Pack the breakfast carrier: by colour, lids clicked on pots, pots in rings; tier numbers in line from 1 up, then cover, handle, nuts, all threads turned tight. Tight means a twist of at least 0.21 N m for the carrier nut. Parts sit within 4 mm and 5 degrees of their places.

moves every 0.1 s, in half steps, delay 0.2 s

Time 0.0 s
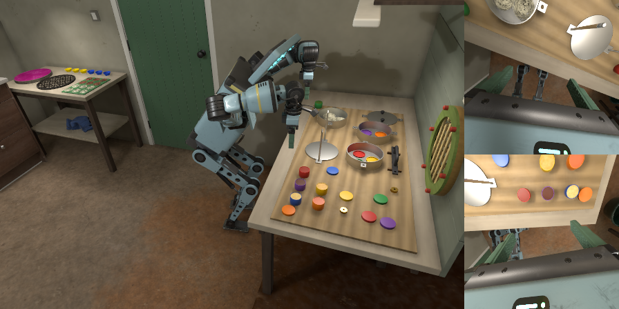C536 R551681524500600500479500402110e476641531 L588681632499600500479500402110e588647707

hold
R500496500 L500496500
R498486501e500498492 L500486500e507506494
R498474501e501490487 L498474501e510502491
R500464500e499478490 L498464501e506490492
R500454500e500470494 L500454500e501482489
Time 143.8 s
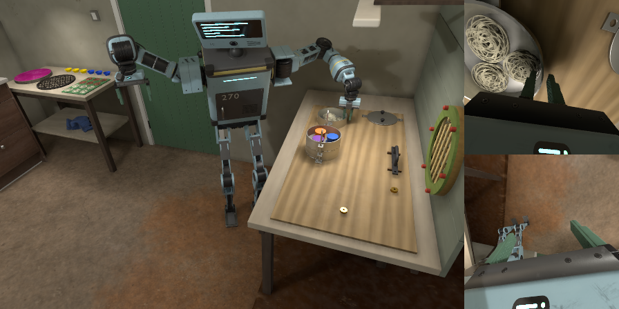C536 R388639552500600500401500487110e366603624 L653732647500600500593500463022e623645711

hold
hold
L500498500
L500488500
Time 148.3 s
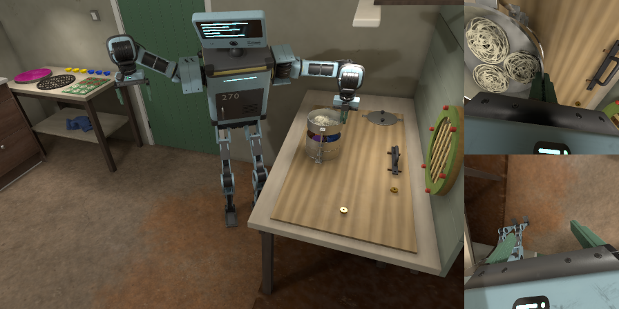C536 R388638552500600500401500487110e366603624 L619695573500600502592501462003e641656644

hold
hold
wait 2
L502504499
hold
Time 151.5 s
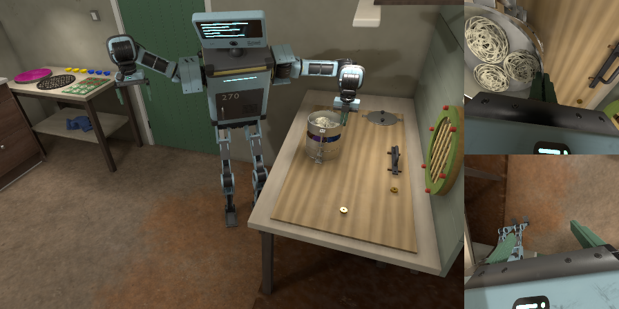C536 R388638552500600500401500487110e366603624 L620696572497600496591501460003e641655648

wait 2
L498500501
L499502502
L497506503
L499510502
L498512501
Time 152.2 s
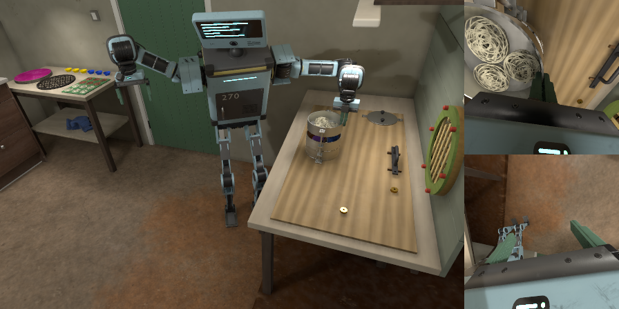C536 R388638552500600500401500487110e366603624 L619697572497600496591501460003e641655648

L501512502
hold
hold
L498498499
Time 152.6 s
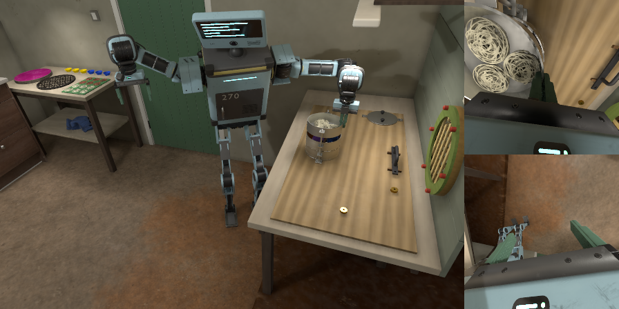C536 R388639552500600500401500487110e366603624 L619699572497600495591501460003e641655649

hold
L498498501
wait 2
L500506500
L500514500
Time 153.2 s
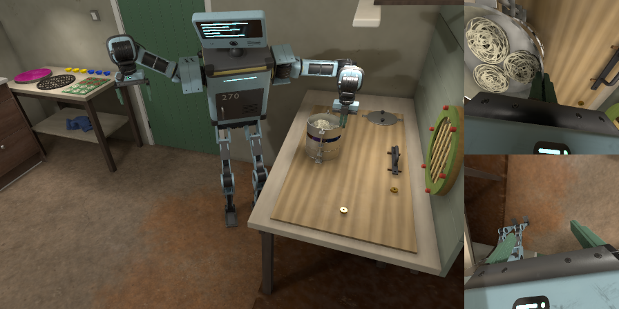C536 R388638552500600500401500487110e366603624 L619699572497600496591501460003e641655648

L499518502
L499518502
L500516500
L500514500500500500519
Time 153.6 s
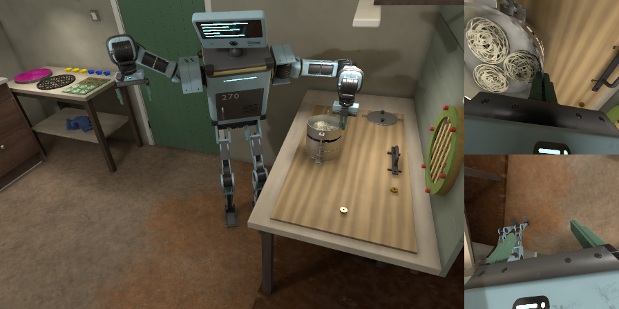C536 R388638552500600500401500487110e366603624 L619703572497600496591501460003e641656649

hold
L500504500
hold
L500498500
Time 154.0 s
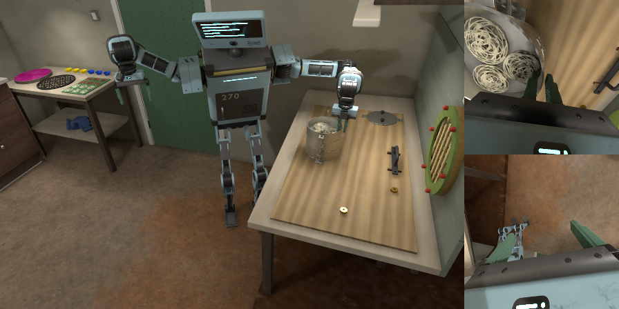C536 R388639552500600500401500487110e366603624 L619705572497600496592501460022e641656649

L500488500
L500472500
L500450500
L501436502
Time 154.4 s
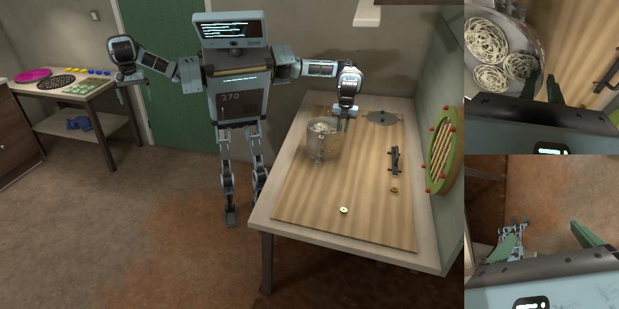C536 R388639552500600500401500487110e366603624 L619704572497600496591501460022e641656649

L508446508500496500500
L519466516500492500500
L534482528501482502500
L550492543502472501516
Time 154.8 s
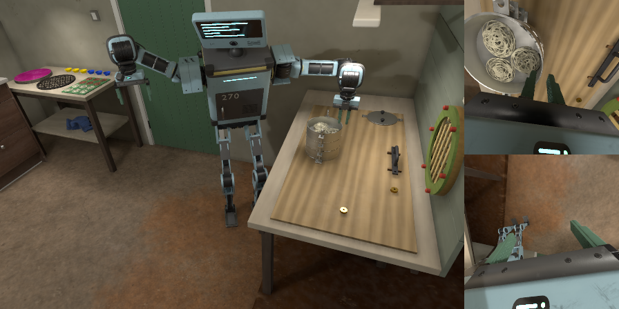C536 R387639552500600500401500487110e366603624 L620692573497600495592501461022e642653650

L561498552502466499500
L567500557502464499500
L571500560502464499500
L574500561502464499500e492474566
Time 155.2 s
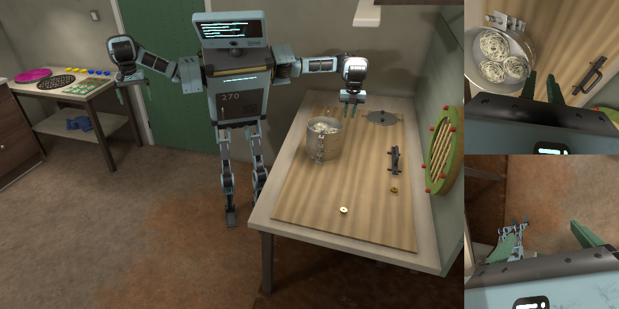C536 R388638552500600500401500487110e366603624 L632690583498600496598501482022e642648663

L574502563502462499500e489476561
L574504563500462500500e487478555
L574508561500462500500
L571514560502462499500
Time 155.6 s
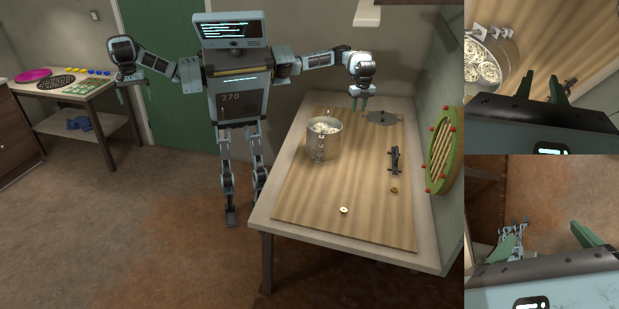C536 R388639552500600500401500487110e366603624 L648691596499600497599501510038e640642676

L569524558502462499500
L568530557502464499500
L568536557502464499500
L566542555500462500500
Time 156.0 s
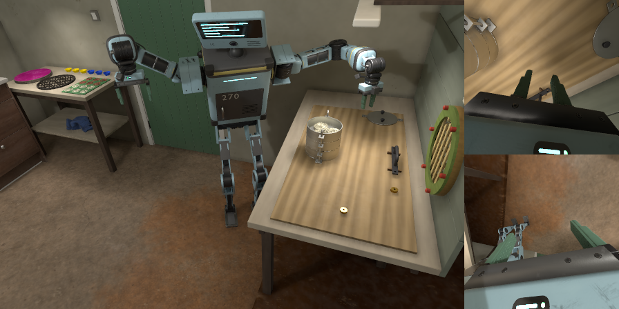C536 R388638552500600500401500487110e366603624 L664695609500600497592501539038e637638684

L564548556501462502500e497504511
L564550554502462501500
L563552552502462499500
L564552554502462499500
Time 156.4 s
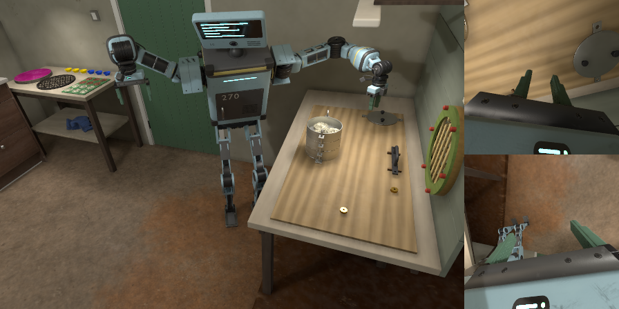C536 R387638552500600500401500487110e366603624 L679704622499600498578502563038e636638686

L564552554500462500500
L563552552500464500500
L560548548502466499500
L553542544502470499500
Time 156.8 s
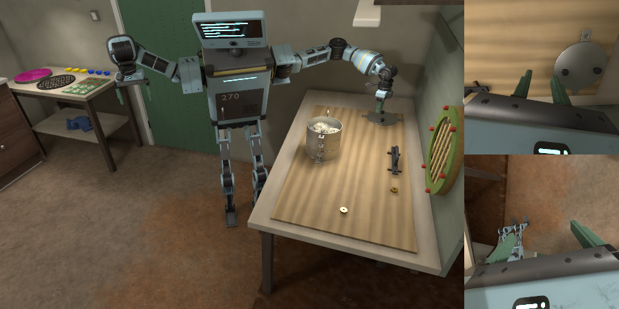C536 R387639552500600500401500487110e366603624 L693716634499600499556501583038e638640683

L537530532500478500500
L522518519500486500500
L510508508
hold
